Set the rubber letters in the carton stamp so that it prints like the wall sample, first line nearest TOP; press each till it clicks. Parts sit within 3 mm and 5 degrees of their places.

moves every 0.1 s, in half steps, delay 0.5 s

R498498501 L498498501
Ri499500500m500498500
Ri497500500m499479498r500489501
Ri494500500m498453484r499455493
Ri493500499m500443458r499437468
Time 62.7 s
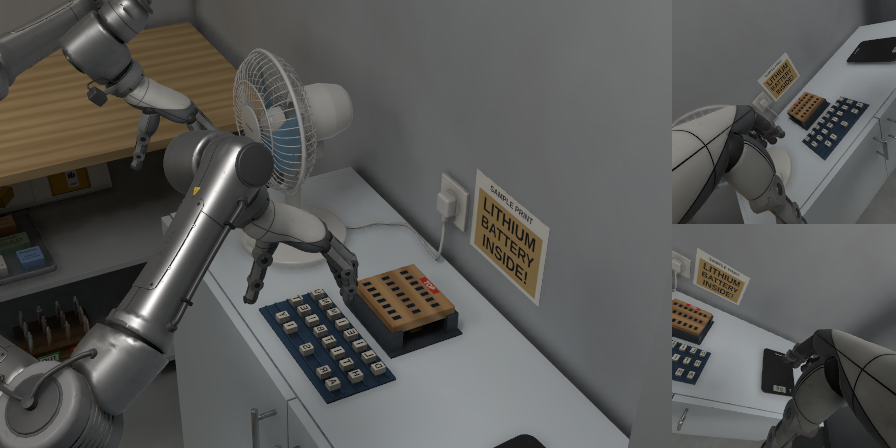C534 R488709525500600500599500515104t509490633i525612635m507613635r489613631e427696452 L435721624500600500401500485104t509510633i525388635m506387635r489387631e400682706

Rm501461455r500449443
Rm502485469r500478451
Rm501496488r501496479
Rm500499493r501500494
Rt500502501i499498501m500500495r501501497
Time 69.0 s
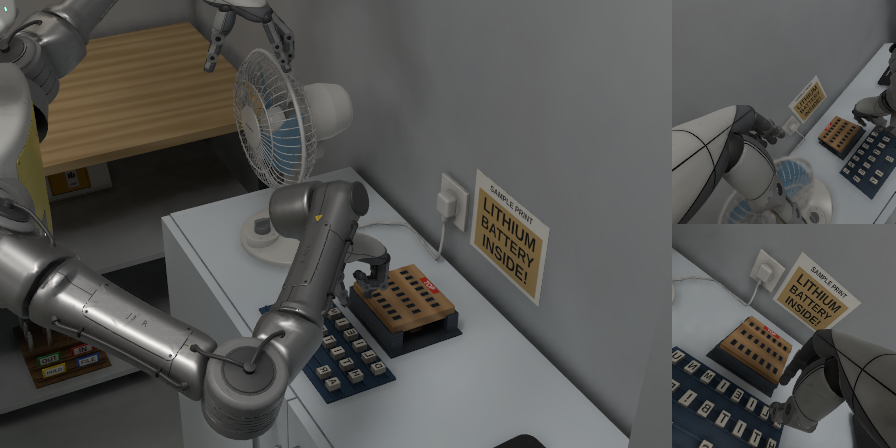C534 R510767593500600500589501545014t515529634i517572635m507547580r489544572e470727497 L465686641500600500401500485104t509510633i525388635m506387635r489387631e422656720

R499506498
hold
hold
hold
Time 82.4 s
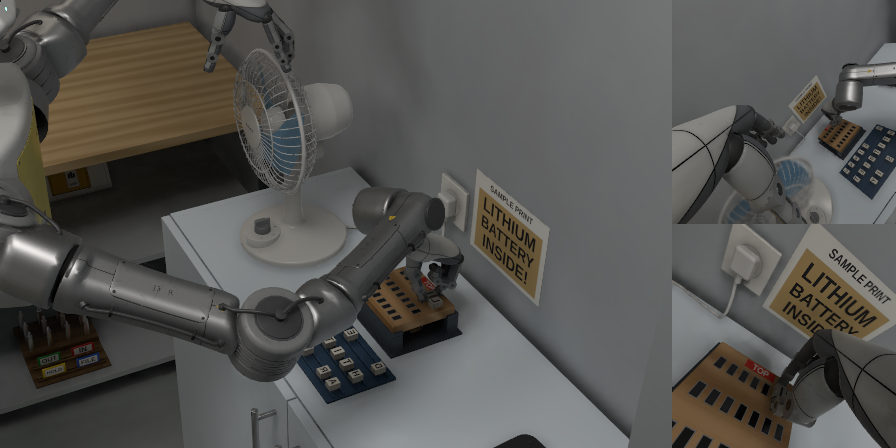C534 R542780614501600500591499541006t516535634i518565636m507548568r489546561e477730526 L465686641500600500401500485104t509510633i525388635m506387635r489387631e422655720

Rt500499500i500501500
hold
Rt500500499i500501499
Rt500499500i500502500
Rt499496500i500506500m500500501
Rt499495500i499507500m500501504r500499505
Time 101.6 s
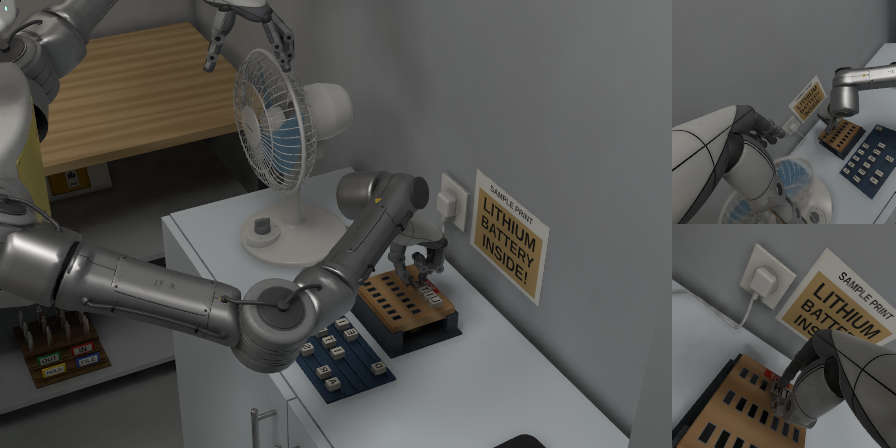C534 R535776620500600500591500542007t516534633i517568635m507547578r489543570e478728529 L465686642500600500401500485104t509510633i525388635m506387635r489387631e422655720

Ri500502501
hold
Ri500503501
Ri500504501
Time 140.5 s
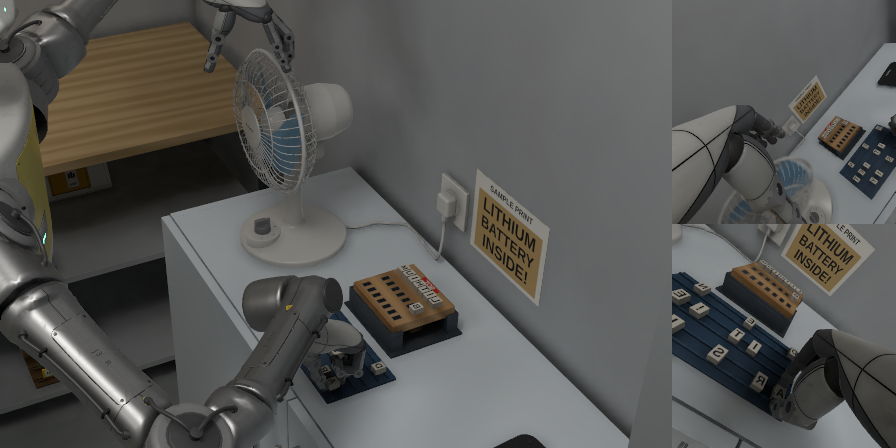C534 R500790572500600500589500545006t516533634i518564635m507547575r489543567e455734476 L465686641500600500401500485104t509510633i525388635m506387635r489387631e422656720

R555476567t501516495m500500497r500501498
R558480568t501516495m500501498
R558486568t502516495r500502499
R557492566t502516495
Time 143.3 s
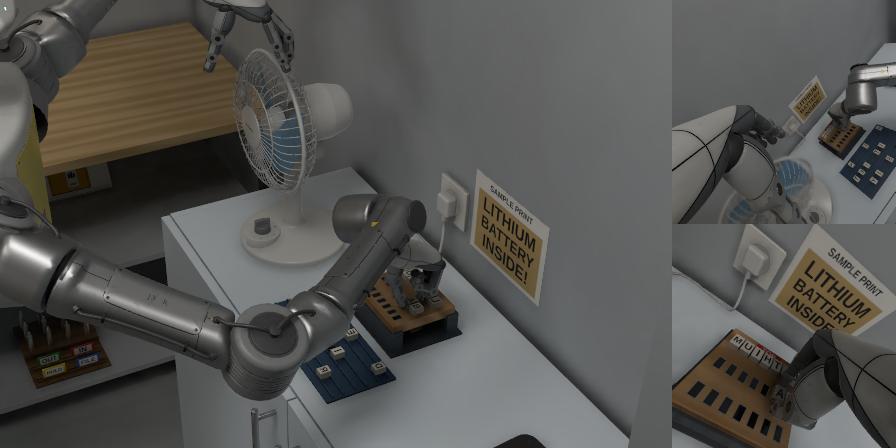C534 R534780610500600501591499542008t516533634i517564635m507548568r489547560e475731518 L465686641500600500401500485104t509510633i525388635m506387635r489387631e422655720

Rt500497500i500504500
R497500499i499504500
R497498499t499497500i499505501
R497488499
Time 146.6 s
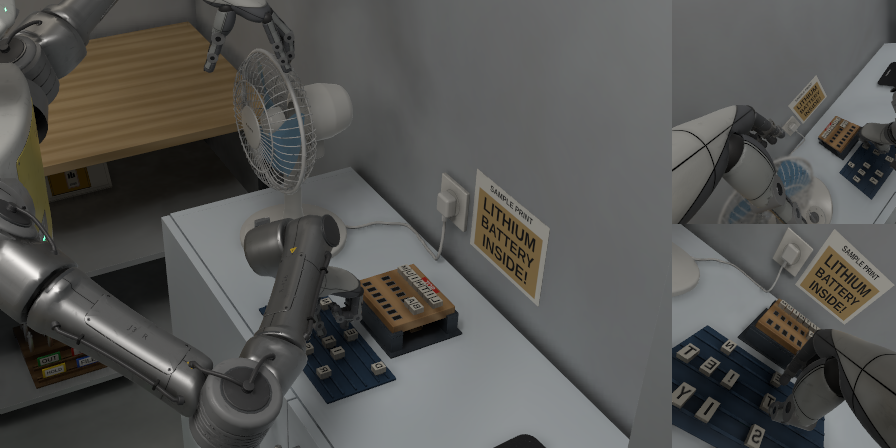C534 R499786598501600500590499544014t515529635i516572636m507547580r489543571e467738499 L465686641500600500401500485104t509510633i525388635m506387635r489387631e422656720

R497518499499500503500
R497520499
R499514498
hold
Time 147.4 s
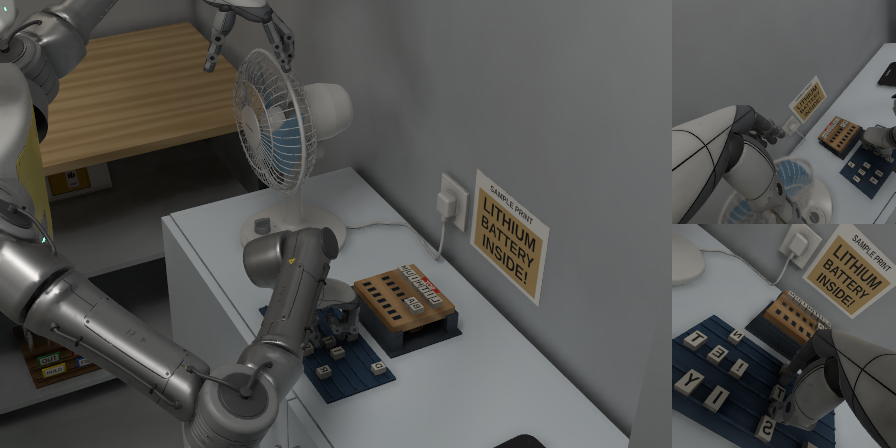C534 R499791598499600500589501545014t515529635i516572636m507547580r489543571e466740499 L465686641500600500401500485104t509510633i525388635m506387635r489387631e422656720

Rt501506500i500495500
Rt501506500i500495500
Rt500504499i500496499
Rt501510497i502490497m500500498r500500498
Rt502516494i503484494m500500496r500500497
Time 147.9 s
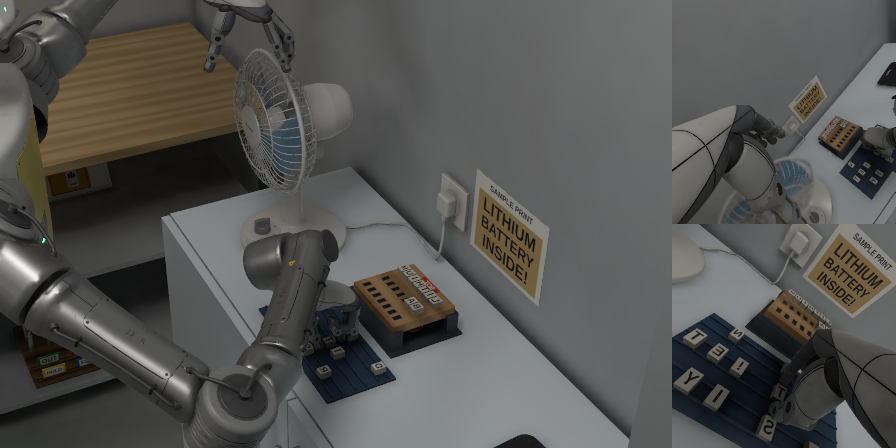C534 R499791598499600500589501545011t515532635i517570636m507547580r489543571e465740499 L465686641500600500401500485104t509510633i525388635m506387635r489387631e422656720

Rt502518494i503483494r500500497
R500488500t502518494m500500497r500500497
R503466503t501518494m500500497r500500497
R516446509t501518494m500500497r500500497e516478513
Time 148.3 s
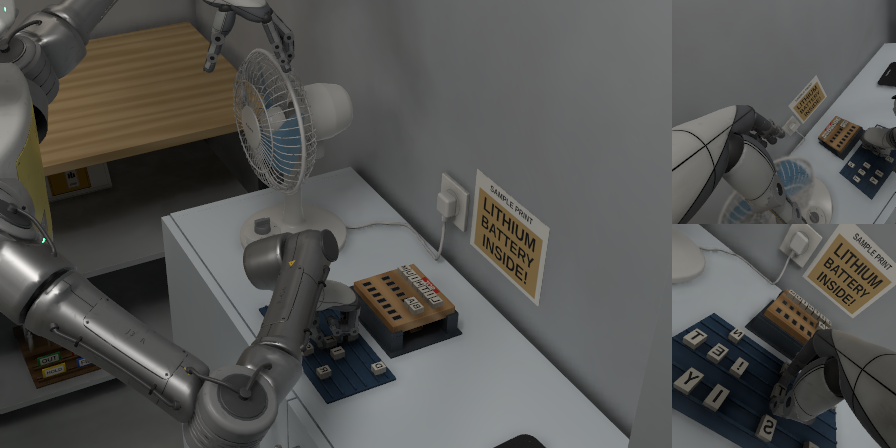C534 R499791598499600500589501545007t516535635i516567636m507547580r489543571e465740499 L465686641500600500401500485104t509510633i525388635m506387635r489387631e422656720

R534436517t501518494m500500497r500501497
R552440525t501518494m500500497r500501497
R563452532t501518494m500500497r500501497
R569466536t501518494m500500497
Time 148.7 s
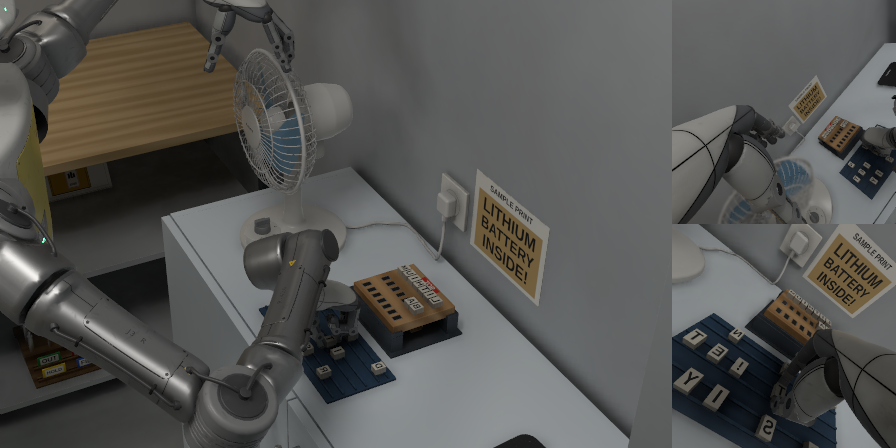C534 R499790598499600500589501545005t516536634i517566635m507547576r489543567e466739499 L465686641500600500401500485104t509510633i525388635m506387635r489387631e422656720

R575476536t502518494m500500497r500501498e521486550
R574488536501500497500t502518494m500501498e515494552
R568498534t502518494r499502499e513496553
R557506527t502518494
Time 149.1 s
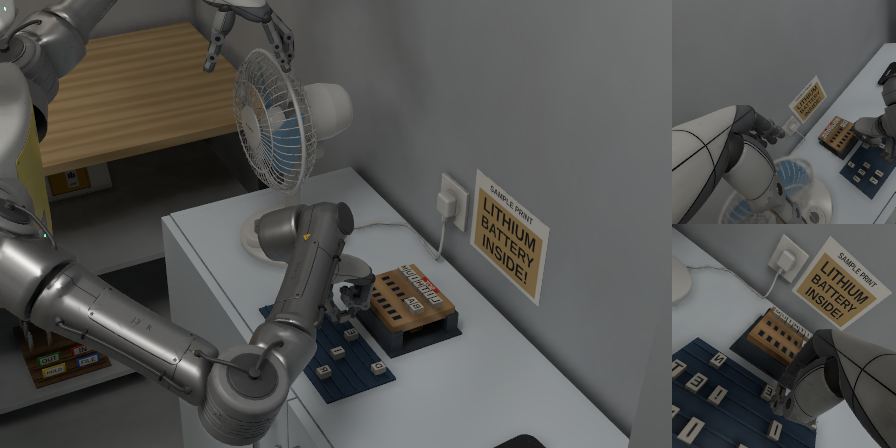C534 R506779601499600500589501545005t516536634i517566635m507548572r489544563e470733503 L465686641500600500401500485104t509510633i525388635m506387635r489387631e422655720

R541514517t502518494
R521512509t502518494
R507506502t502518494
R499500498t502518494
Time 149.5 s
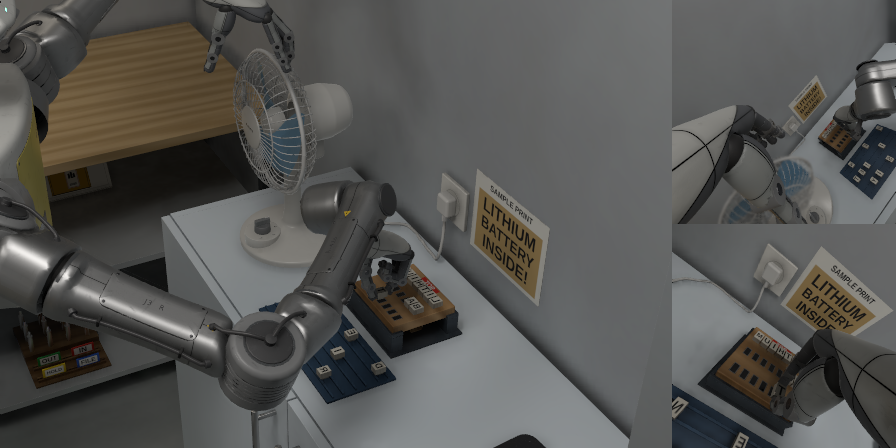C534 R524774610499600499589501545005t516536634i517566635m507548568r489546560e476729517 L465686641500600500401500485104t509510633i525388635m506387635r489387631e422655720

Rt502518494
Rt502518494i502483494
R497502499502502499500t502518494
R497510497502504499500t502518494
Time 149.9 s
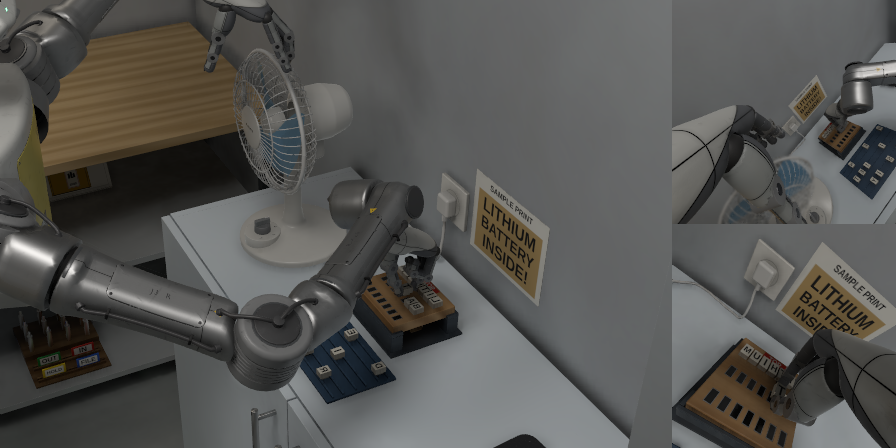C534 R532776614499600499589501545005t516536634i517566635m507549568r488547560e477729521 L465686642500600500401500485104t509510633i525388635m506387635r489387631e422656720

R497514497t502518494
R497512497t502518494
R497508499t502518494
R497506499t502518494
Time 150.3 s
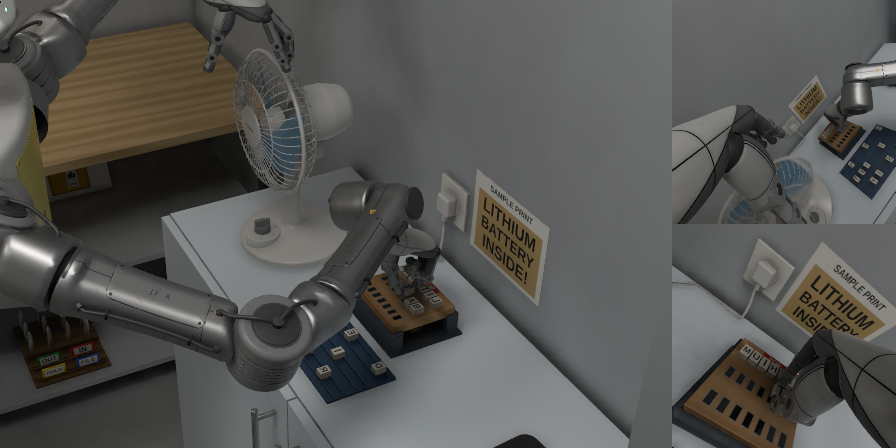C534 R532776614500600500589500545006t516536634i517566635m507549568r488547560e477729521 L465686641500600500401500485104t509510633i525388635m506387635r489387631e422656720

R497504499t502518494
Rt502518494
Rt502518494
Rt502518494
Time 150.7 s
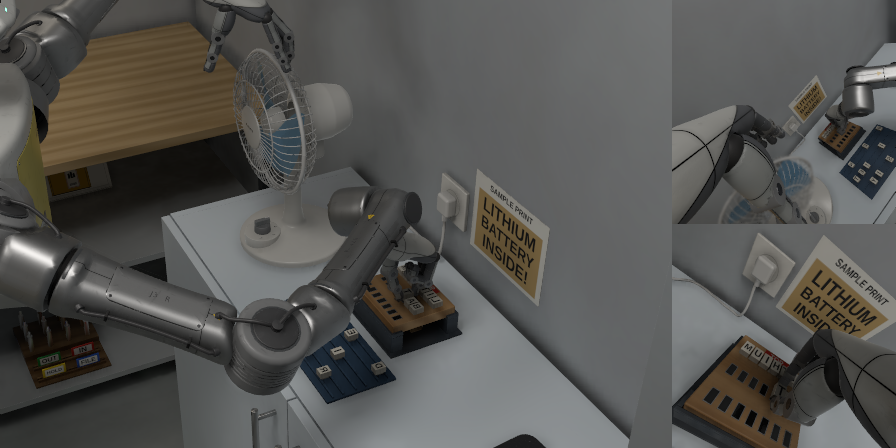C534 R532779614500600500590500544006t516536634i517566635m507549568r488547560e476731521 L465686641500600500401500485104t509510633i525388635m506387635r489387631e422656720

Rt502518494
Rt501509498i502491498
Rt500501500i500499500
Rt500499500i500501500
hold
Rt500499500i500501500
hold
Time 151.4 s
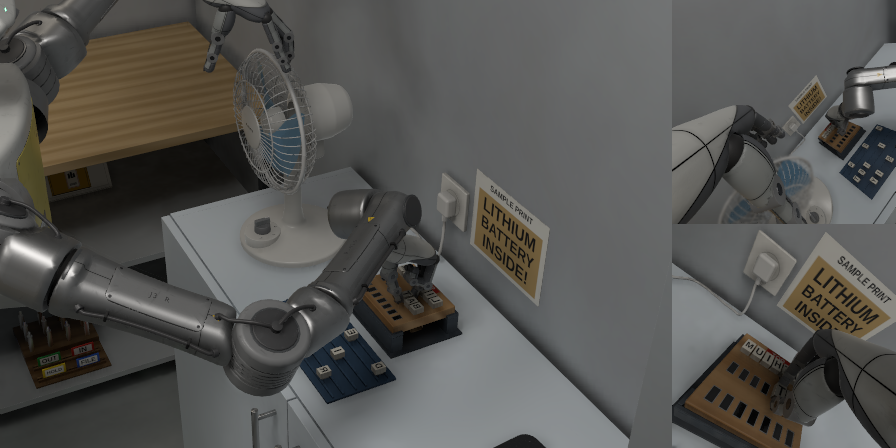C534 R532780614500600501590500544006t516536634i517566635m507549568r488547560e476731521 L465686641500600500401500485104t509510633i525388635m506387635r489387631e422656720

Rt499495500i499505500m500500501
Rt499494500i499506500m500501504r500498505
Rt499494500i499506500m499498507r500499505
Rt499495500i499507500m499499504r501499506
R499494498t499496500m500498505r501499506
R499484498i499508501m500499504
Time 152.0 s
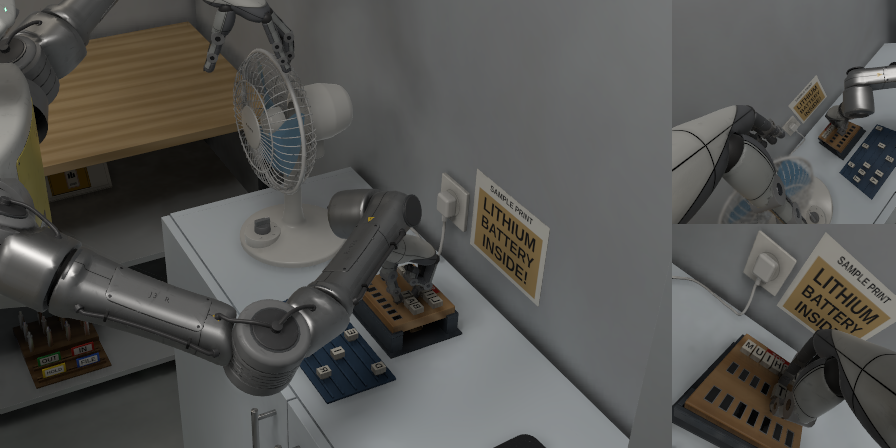C534 R532780614500600501590500544008t516534635i517568636m507549568r488547560e476731521 L465686641500600500401500485104t509510633i525388635m506387635r489387631e422656720

R494476496t500499500m500499504r500499504
R486478492t500502500r500499502
R477488490i500499500m500501502
R475496490t500502500i500496500
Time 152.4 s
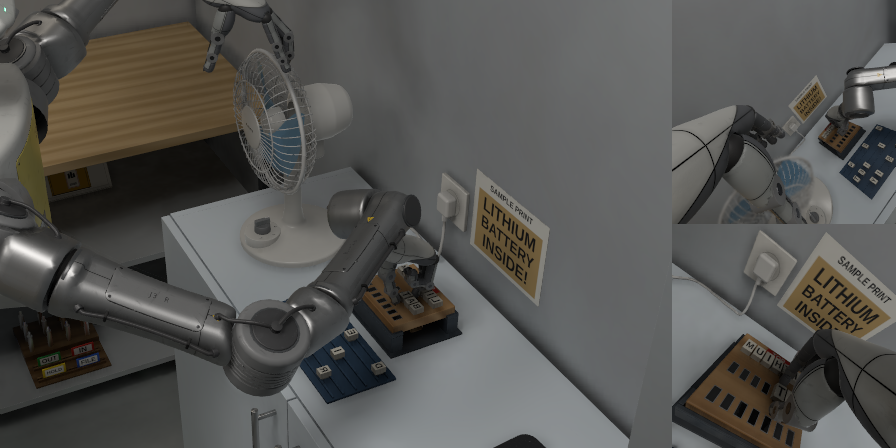C534 R531780614500600501590500544014t515529634i516570634m507547574r489545566e476731521 L465686641500600500401500485104t509510633i525388635m506387635r489387631e422656720

R480504493i500495500
R490512497
R497516499i500498500
R497520499e494518507
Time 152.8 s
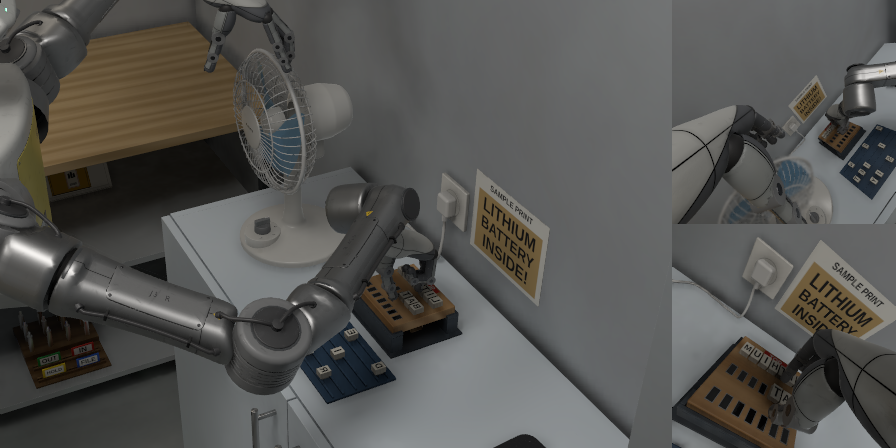C534 R530776613500600501590500544019t515527634i516577635m507546578r489544571e476729519 L465686642500600500401500485104t509510633i525388635m506387635r489387631e422656720

R497522499
R497522497i501499500
hold
hold
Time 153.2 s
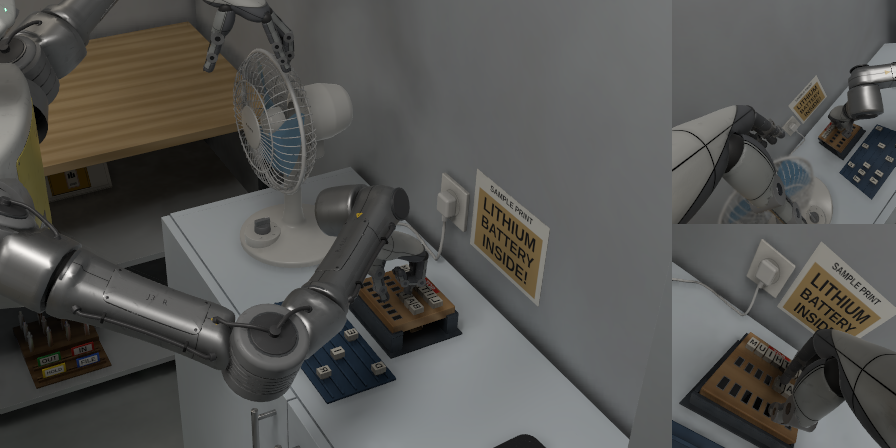C534 R527777612501600501590499544015t515529634i516574635m507547580r489543571e476730517 L465686641500600500401500485104t509510633i525388635m506387635r489387631e422656720

R495520498
R487510500
R476492505i500500501
R454480515i501498501
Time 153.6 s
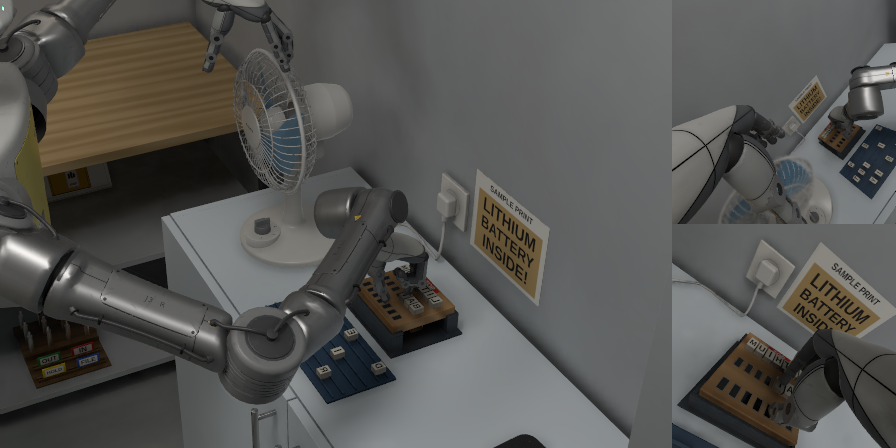C534 R527777612502600502590498544015t515529634i516572635m507547580r489543571e475731517 L465686641500600500401500485104t509510633i525388635m506387635r489387631e422656720

R428478525
R409488530498498501500i500499500e500508517
R402504530e496520523
R405518532e495526526
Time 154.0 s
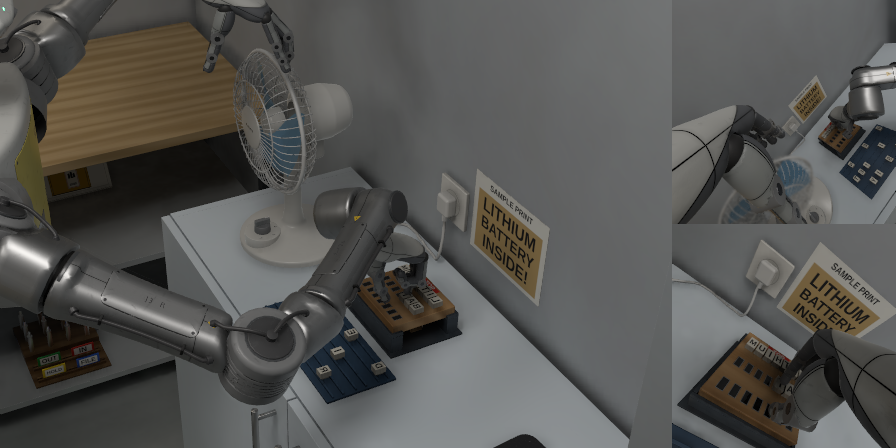C534 R527777612502600502590498543016t515529634i516574635m507547580r489543571e475731517 L465686641500600500401500485104t509510633i525388635m506387635r489387631e422656720

R409526532e492530531
R414532528
R422534525500498500500
R437536520
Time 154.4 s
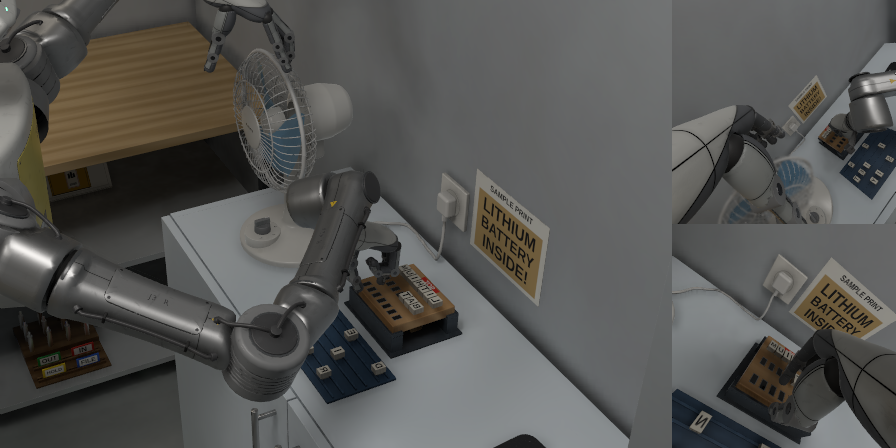C534 R510775617501600501590499544015t515529634i517572636m507547580r489543571e475732519 L465686642500600500401500485104t509510633i525388635m506387635r489387631e422655720

R459534511
R479524506
R492510501
hold
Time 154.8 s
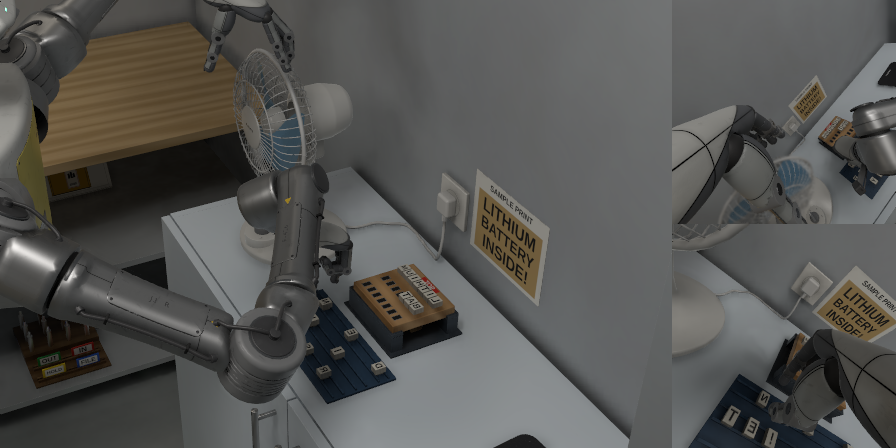C534 R494780623501600500590499544015t515529634i517572636m507547580r489543571e474737524 L465686642500600500401500485104t509510633i525388635m506387635r489387631e422656720

hold
R499508496
R499518496501500502500e490516497
R499520496
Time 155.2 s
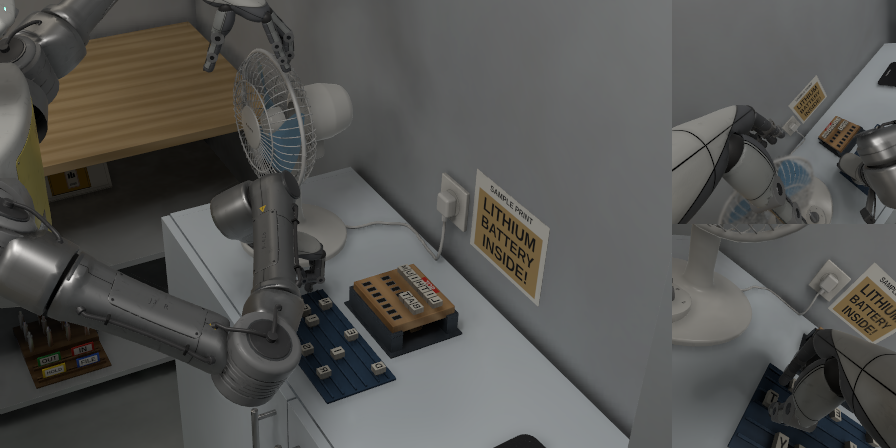C534 R484787627501600500589499545015t515529634i517572636m507547580r489543571e472742527 L465686642500600500401500485104t509510633i525388635m506387635r489387631e422656720

R497514499
R497506499
hold
hold
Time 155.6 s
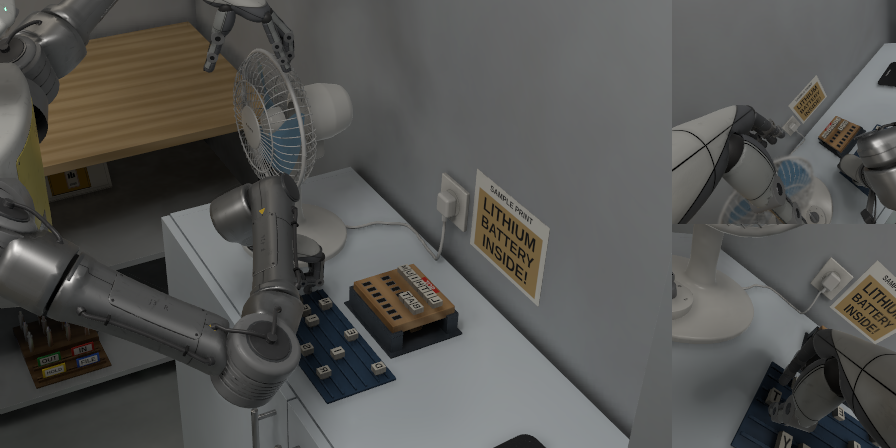C534 R484789626500600500589499545015t515529634i517572636m507547580r489543571e472742527 L465686642500600500401500485104t509510633i525388635m506387635r489387631e422656720

Rt500502500i499497500
Rt501505500i500493500
hold
Rt501504500i501493499
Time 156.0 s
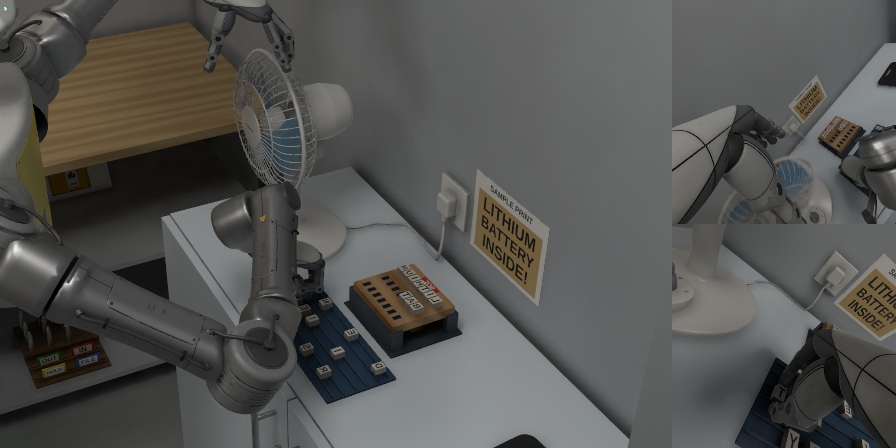C534 R484791626500600500589500545015t515529634i517572636m507547580r489543571e470745527 L465686642500600500401500485104t509510633i525388635m506387635r489387631e422656720

Rt500501500i501496499
Rt500507498i501491497m500500499r500500499
Rt501514496i502485495m500500496r500500497
Rt502518494i503483494r500500497
R499494498t502517495m500500497r500500497
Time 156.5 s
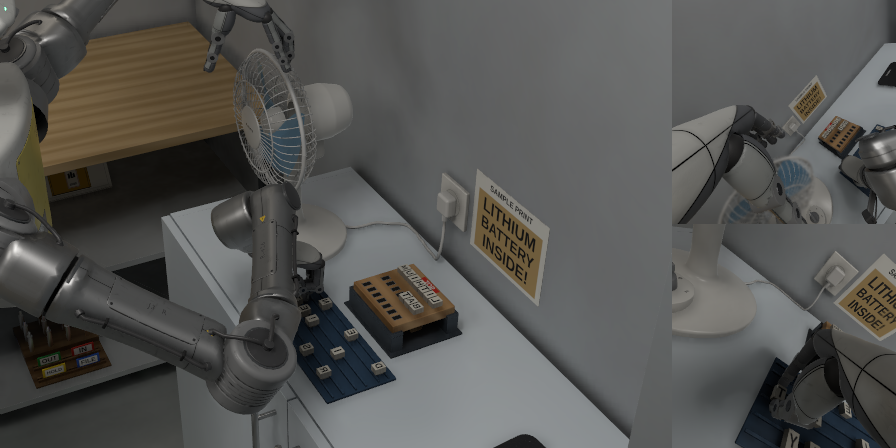C534 R484791626500600500589500545008t516532634i517566636m507547580r489543571e470745527 L465686642500600500401500485104t509510633i525388635m506387635r489387631e422656720

R506474498t502517495i503483494m500500497r500500497
R518450496t501517495m500500497r500500497
R543436490t501517495m500500497r500500497
R567436485t502517495m500500497r500501497e519458488
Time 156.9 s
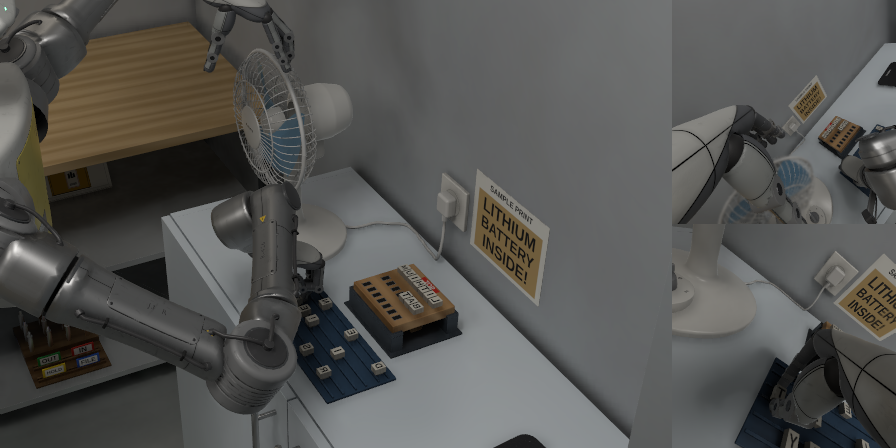C534 R484791626500600500589500545006t516534634i517564635m507547577r489544569e470745527 L465686642500600500401500485104t509510633i525388635m506387635r489387631e422656720

R585448481t502517495m500500497r500501497e514464486
R595462479t502517495m500500497r500501497e511468485
R599476480t502517495m500500497e508474488
R601484479t502517495m500501498r500501499e506482493
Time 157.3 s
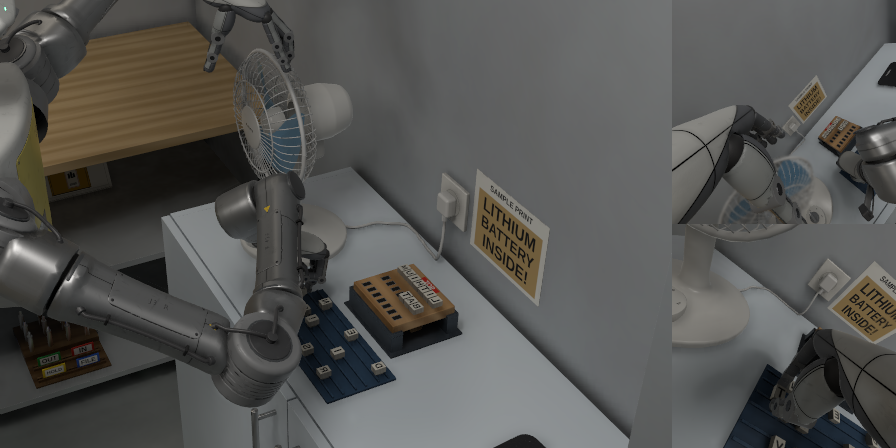C534 R487784626500600501589500545006t516534634i517564635m507547573r490544565e472741527 L465686642500600500401500485104t509510633i525388635m506387635r489387631e422656720

R595494479t502517495r499502499
R585502481t502517495m500501499
R563510485t502517495
R539514490t502517495
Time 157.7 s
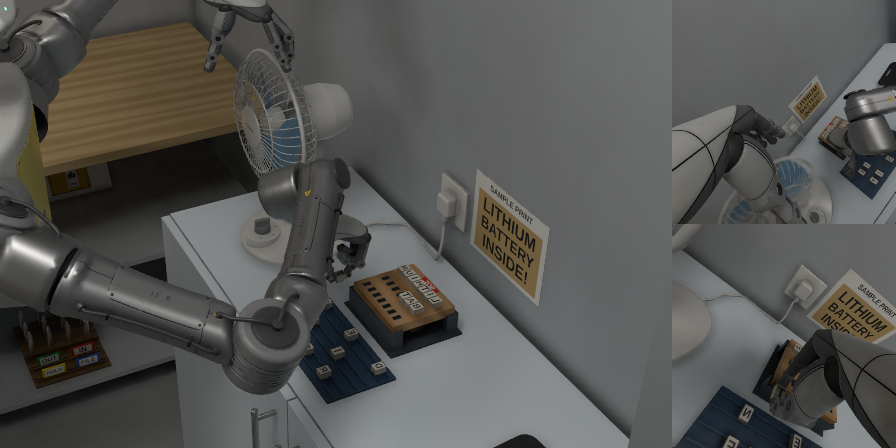C534 R506775622499600500589500545006t516534634i517564635m507547570r489545562e475733524 L465686642500600500401500485104t509510633i525388635m506387635r489387631e422656720

R518512496499500498500t502517495
Rt502517495
Rt502517495
hold
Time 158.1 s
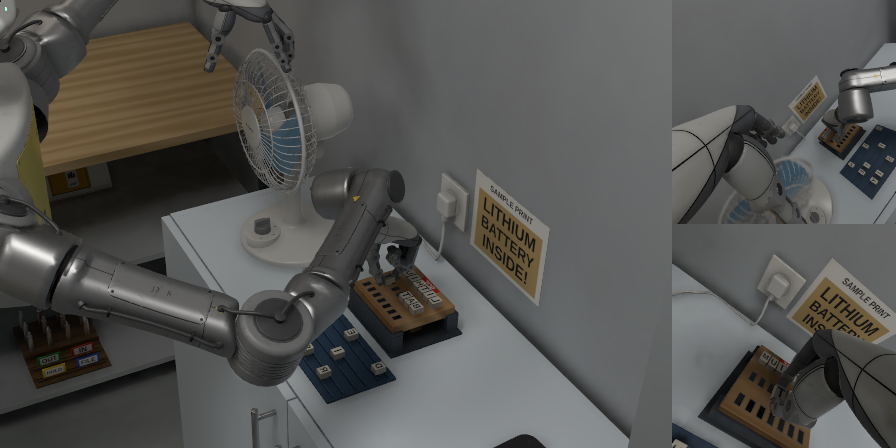C534 R526774618499600500589501545006t516534634i517564635m507549568r489547560e477729523 L465686642500600500401500485104t509510633i525388635m506387635r489387631e422655720

hold
R499506498501502497500
R497514499501506497500
R497514499
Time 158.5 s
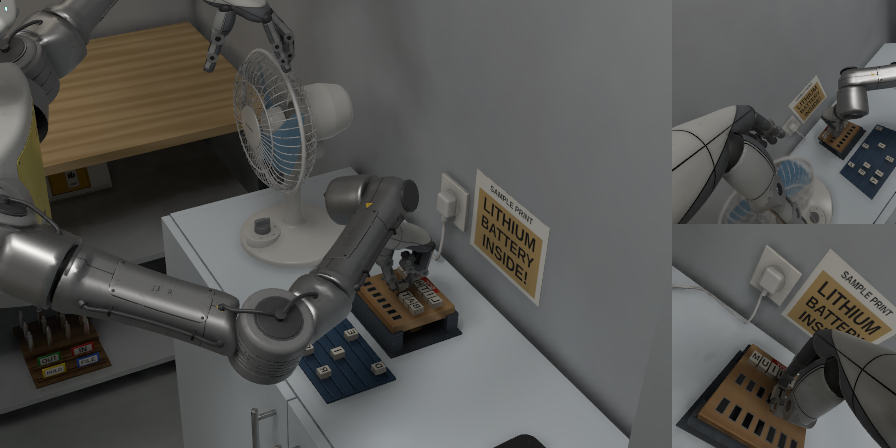C534 R530776618500600500589501545007t516534634i517564636m507549568r488547560e477729524 L465686642500600500401500485104t509510633i525388635m506387635r489387631e422655720

R498510501
R499506498
R499504498
R499504498
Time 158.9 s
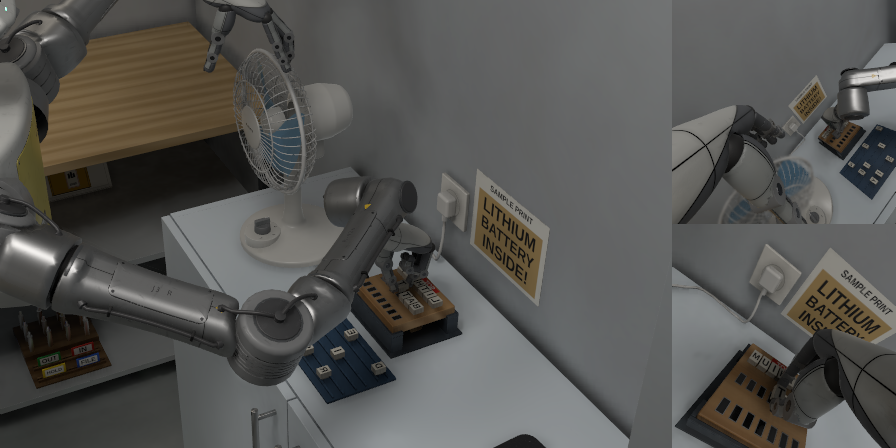C534 R530777618500600500590499544007t516534634i517564636m507549568r488547560e477729524 L465686642500600500401500485104t509510633i525388635m506387635r489387631e422655720

hold
hold
Rt501509498i501492498
Rt500501500i500499500
